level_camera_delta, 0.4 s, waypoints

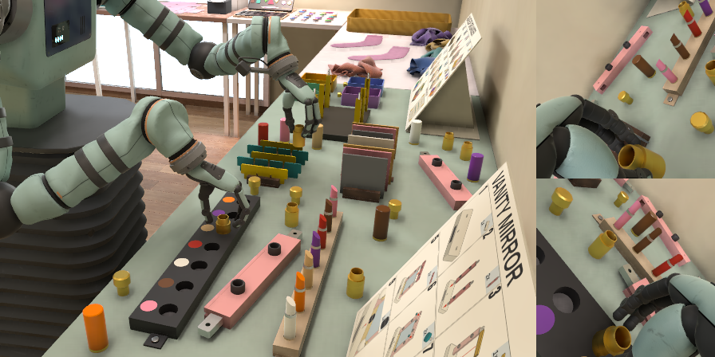R -71 468 808, 0 100 1, 99 0 -15, 35, tips 13 15 105, 21 63 106, 5 63 105. L 70 384 1029, 1 100 0, -80 1 60, 19, tips 13 -23 104, 20 -55 105, 5 -54 105. Base. Camera 513, 1 43 90, 100 -1 0

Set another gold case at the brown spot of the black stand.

R524449524500500500505t500497500i500503500m500503500 L468489555501500501485t501489497i499506498m500506498
